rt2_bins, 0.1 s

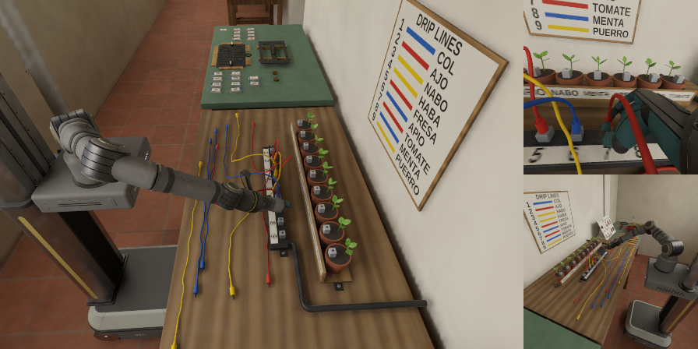R 641 -101 871, 30 57 -76, 91 -42 4, 3, tips 16 28 90, 16 49 91, 6 38 53. Base. Camera 548 -718 1613, 4 71 -70, 100 -6 0

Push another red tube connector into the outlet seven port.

0 128 128 128 128 128 128 255 128 128 128 128 128 128 128 128 128 128 128 128
